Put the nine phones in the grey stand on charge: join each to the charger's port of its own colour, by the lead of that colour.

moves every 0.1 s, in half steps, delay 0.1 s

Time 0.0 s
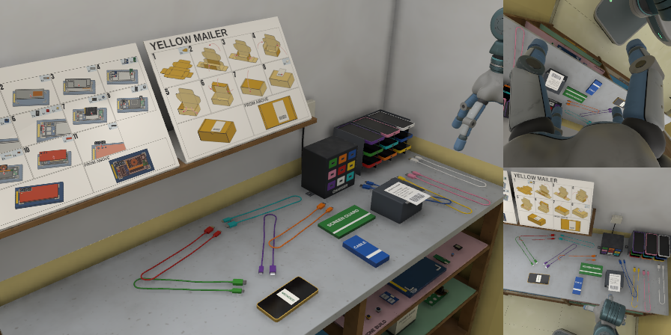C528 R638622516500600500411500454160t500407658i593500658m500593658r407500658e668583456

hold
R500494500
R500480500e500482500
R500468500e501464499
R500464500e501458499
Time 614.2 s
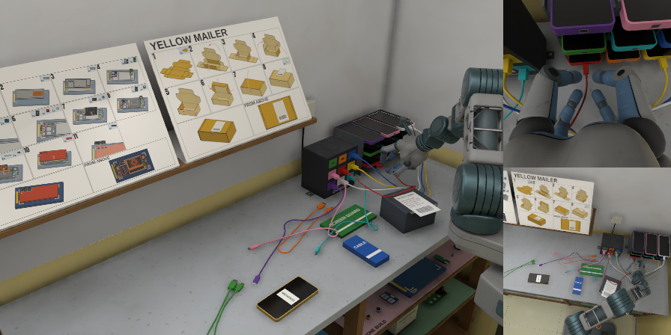C528 R616696624460572557587549499032t500474657i526500657m500526657r474500657e639600536

R525420486500504500500
R536410492500510500500
R541408498501512501500
R542414503501514501500
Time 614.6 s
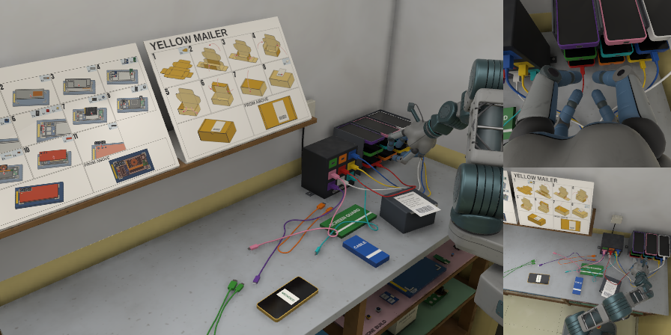C528 R621681621462571559587549496032t500474657i526500657m500526657r474500657e639591528

R534434502500512500500
R523456501500508500500
R513478502
R504494502
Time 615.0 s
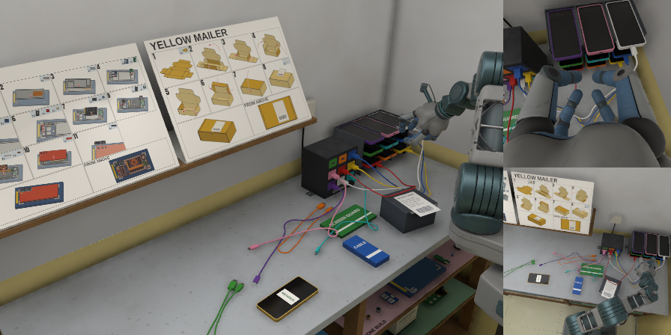C528 R628666622467571562586550489032t500474657i526500657m500526657r474500657e639586521

hold
hold
hold
hold
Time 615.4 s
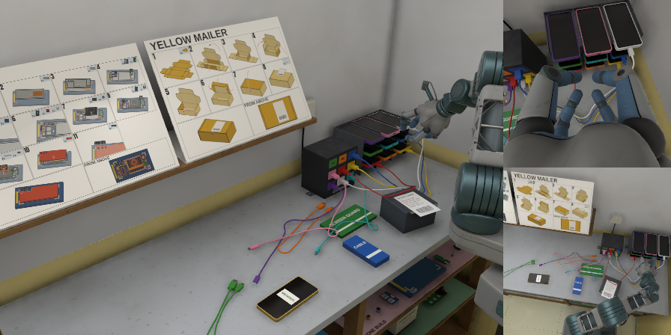C528 R629665622467571562586550489032t500474657i526500657m500526657r474500657e639586521

B502500500
B508500500
B517500500
B527500500
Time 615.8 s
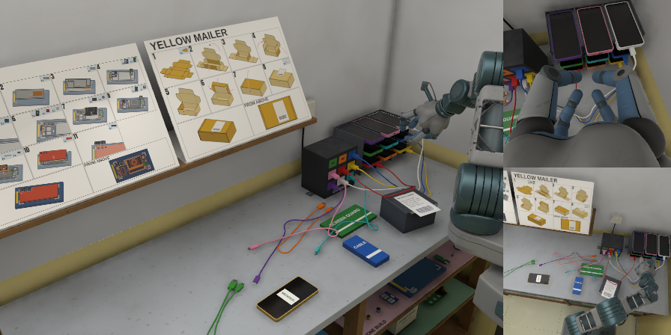C528 R627665621467571562586550489032t500474657i526500657m500526657r474500657e638586520

B535500500
B542500501
B549500501
B555500501
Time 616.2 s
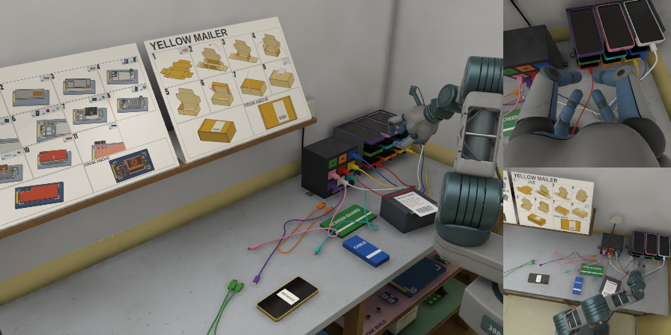C528 R614665610467571562586550489032t500474657i526500657m500526657r474500657e627586510

B560500500
B563500500
B565500501
B567500501
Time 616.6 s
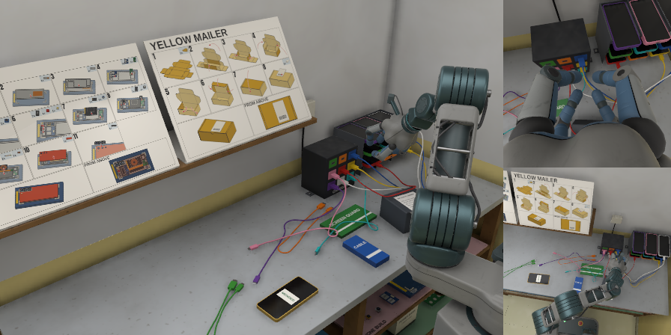C528 R593665592467571562586550489032t500474657i526500657m500526657r474500657e606586493

B567500501
B566500501
B563500501
B560500500
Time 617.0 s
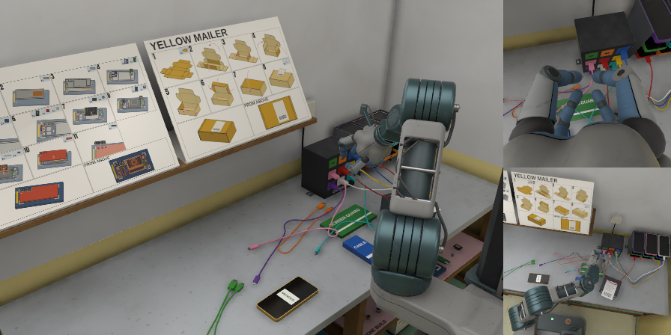C528 R567665570467571562586550489032t500474657i526500657m500526657r474500657e578586469

B555500500
B549500500
B542500500
B535500500
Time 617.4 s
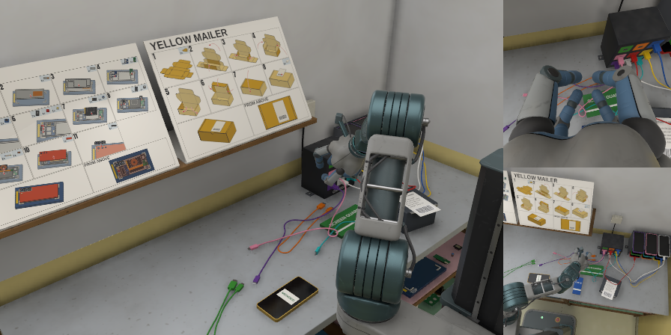C528 R551665557467571562586550489032t500474657i526500657m500526657r474500657e564586457

B526500501
B518500501
B509500500
hold
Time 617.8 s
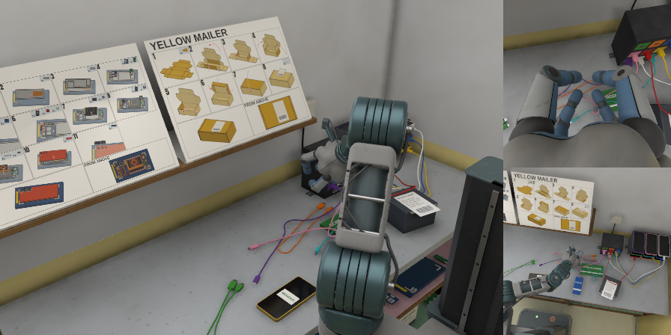C528 R543665550467571562586550489032t500474657i526500657m500526657r474500657e555586449

hold
R500508506500510500500
R498516510500520500500
R496526514500528500500
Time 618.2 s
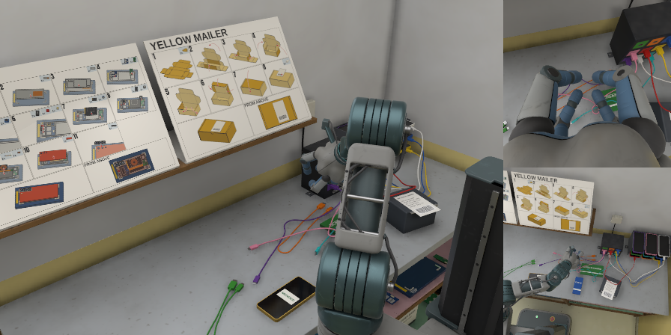C528 R543666551470571564585550485032t500474657i526500657m500526657r474500657e554586448

R497530518500534500500
R497530518500538500500
R496530520501538499500
R496532520501538499500
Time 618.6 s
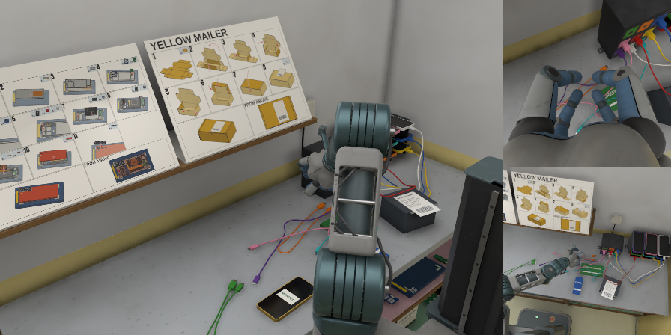C528 R543673555486571569579550465032t500474657i526500657m500526657r474500657e548588449

R497532521499538499500
R497532521499540499500
R499534523501540499500
R498542528501538499500
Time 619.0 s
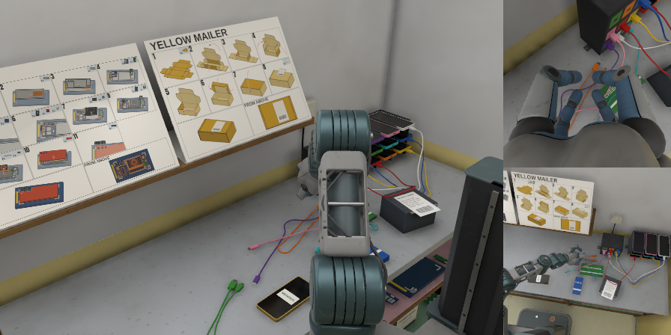C528 R544680559506571570566550444032t500474657i526500657m500526657r474500657e539592453

R501550534501536499500
R503558537501534499500
R503558537501532499500
R504546531500526500500
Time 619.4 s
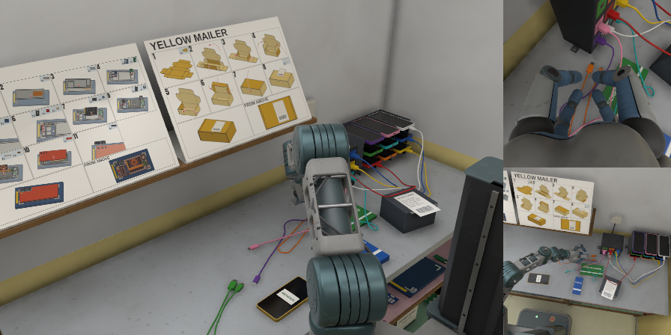C528 R545691566523571567550550429032t500474657i526500657m500526657r474500657e532603462

R504534523500518500500
R503522513501510499500
R499512508501506499500
hold
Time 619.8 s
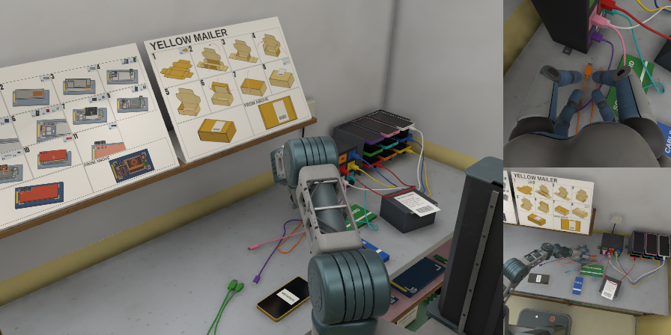C528 R545698571532571563541550424032t500474657i526500657m500526657r474500657e528614470

hold
R501500499
hold
hold
hold
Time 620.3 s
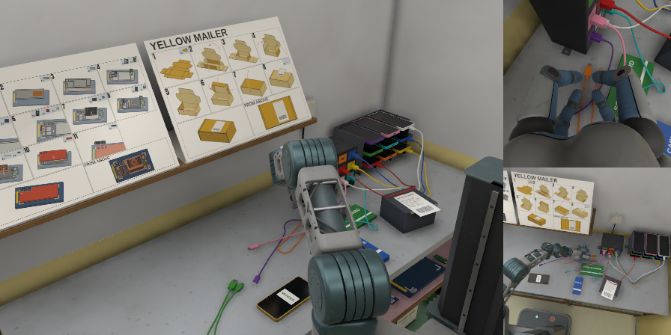C528 R545698571532571563541550424032t500474657i526500657m500526657r474500657e528614470

hold
hold
R497500500
hold
R499500499
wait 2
R506514516500502500500t500505500i495500500m500495500r505500500
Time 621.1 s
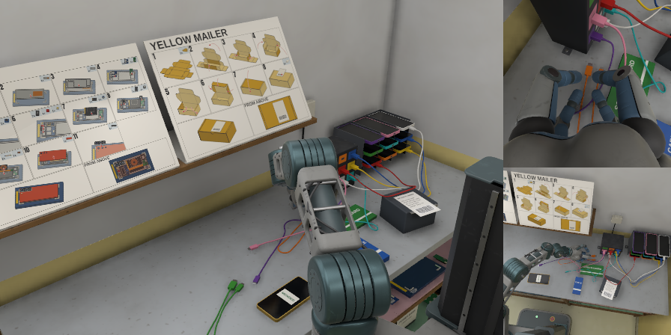C528 R545698571532571563541550424032t500474657i526500657m500526657r474500657e528614470

R512528529500506500500
R510524523t500505500r505500500
R502506509t500504500i495500500m500495500r504500500
Rt500508496i487500494m500487494r513500494
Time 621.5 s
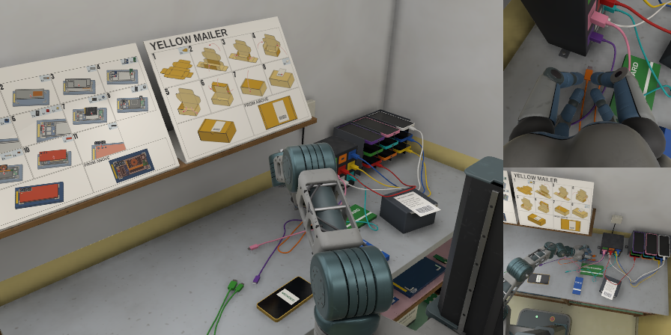C528 R547702575534571562539550422023t500479657i521500657m500521657r479500657e528619474

R503502500t500502500i498500500m500497500r502500500
R508516512499502501500t500510495i485500492m500485492r516500492
R511526522499504501500t500496502i504500502m500504502r496500502
R511528522500504500500t500506497i490500495m500490495r510500495
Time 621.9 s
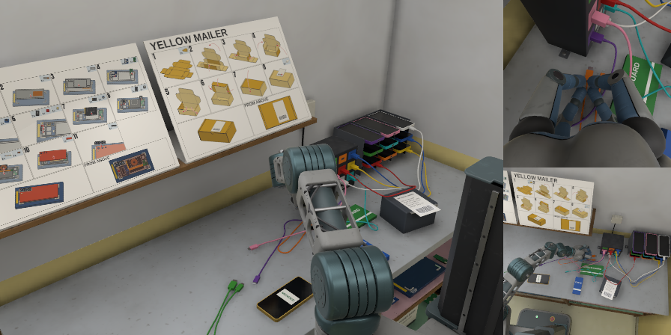C528 R547703576534571562538550422010t500485656i514500655m500513655r486500655e529621475

R506522513t500495503i507500504m500506504r493500504
R504514507
R508508509m500506503r493500503
hold
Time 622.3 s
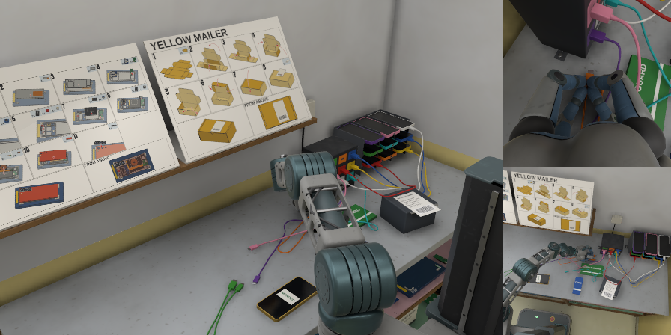C528 R549708579535571561537550421012t500484657i515500656m500515656r485500656e530626478

hold
R500502500m500503501
Rr497500501
Rm500504502
Rr496500502
Rm500505502
R500504500r496500502
R501504501m500505502r496500502
Rr495500502
Rm500506502
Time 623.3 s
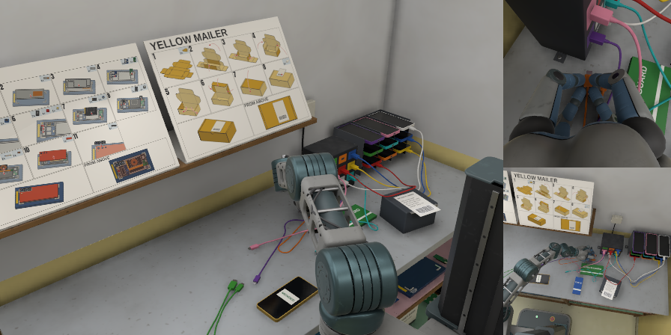C528 R550708580535571562537550422016t500482657i518500658m500517657r483500657e530627479

hold
Rr495500503
Rr494500503
hold
Rt500488500i510500499m500489498r511500497
Rm500487496r515500495
Ri511500500r514500495
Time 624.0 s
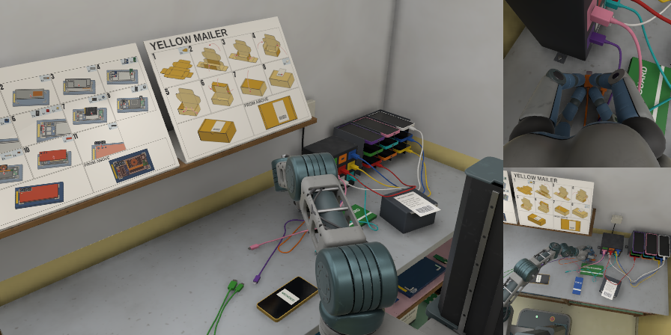C528 R550708580535571562537550422018t500480658i519500658m500517657r484500657e530627479

Rt500496500m500492497
R500500500r509500496
Rm500492497r510500495
Rm500491497r511500495
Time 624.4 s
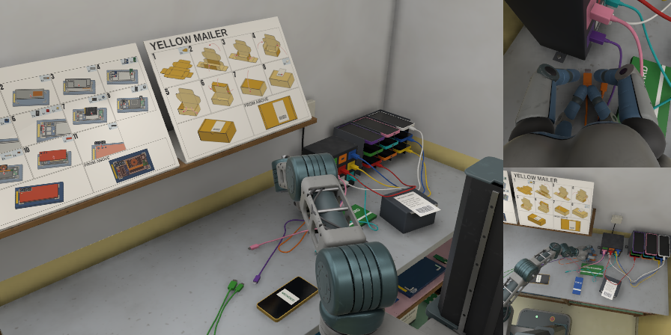C528 R550709580535571561537550422022t500470658i530500657m500511657r489500657e531628479

hold
Rm500492496
hold
hold
Rm500486491r512500492
Rr513500492
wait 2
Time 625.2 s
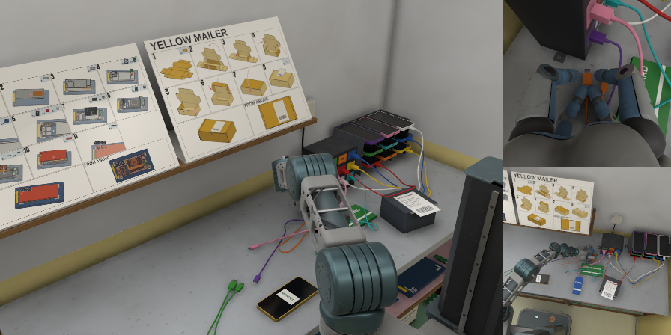C528 R550709580535571561537550422022t500470658i530500657m500511657r490500657e530628479

Rr512500493
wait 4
Rm500484490r515500491
Rm500483489r515500490
hold
hold
Rm500484490
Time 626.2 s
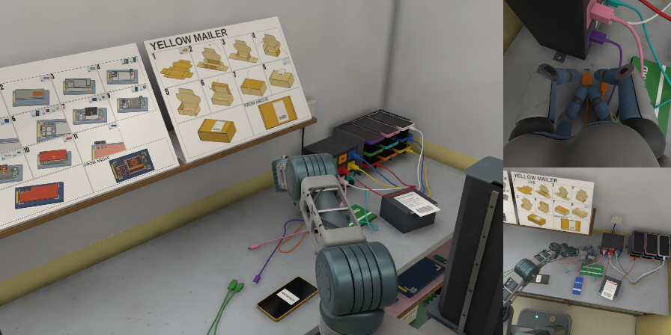C528 R550709580535571561537550422022t500470658i530500657m500511656r490500656e530628479

hold
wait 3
R500496500
R500492500
R500490500
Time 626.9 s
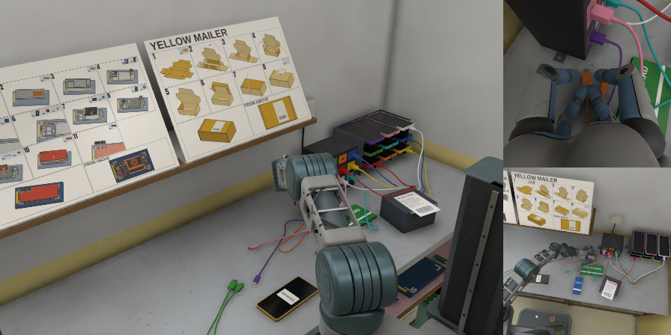C528 R550708580535571561537550422022t500470658i530500657m500511656r490500656e530627479

R500490500
R500492500
R500494500
hold
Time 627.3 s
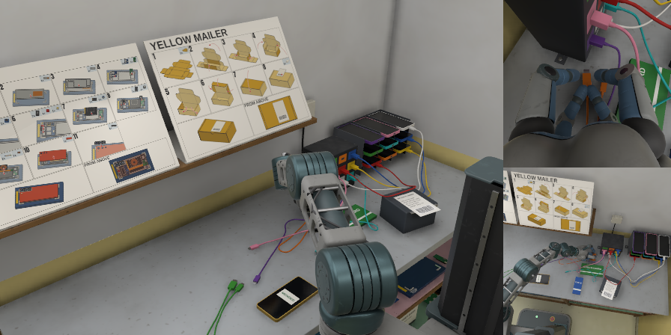C528 R550706580535571561537550422022t500470658i530500657m500511656r490500656e530626479

hold
hold
R500506500
R501512499
R500512500
